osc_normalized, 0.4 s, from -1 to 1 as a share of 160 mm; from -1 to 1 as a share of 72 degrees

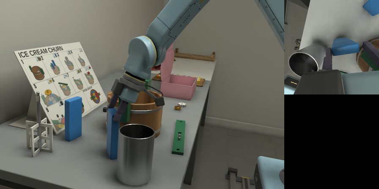R 569 -3 135, 30 22 -93, 58 -81 0, 72. Base. Camera 319 650 407, 26 -92 -28, -95 -29 7

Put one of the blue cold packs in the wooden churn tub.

[0.000, 0.000, 0.000, 0.000, 0.000, 0.000, -0.44, 0.000, 0.000, 0.000]
